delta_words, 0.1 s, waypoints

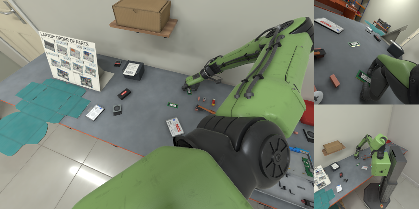R 213 578 456, -3 100 0, -100 -3 -4, 13, tips 17 26 106, 17 65 108, 6 43 72, -10 40 64. Base. Camera 574, 0 86 52, 100 0 0

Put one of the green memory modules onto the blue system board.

R right 0 tipaway 0 close 3t500501500i500497499m500500497r500501498 B500500500
